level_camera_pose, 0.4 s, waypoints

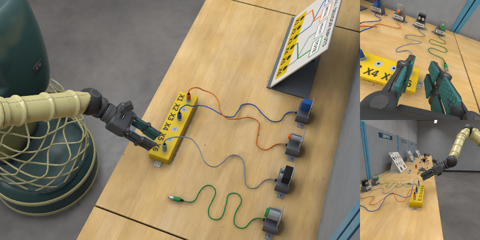R -92 1260 831, 82 50 -28, -32 0 -95, 31. Camera 1373, 0 81 58, 100 0 0
R477815458582550472468500405031

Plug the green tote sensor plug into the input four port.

R486815442549586485472500404031
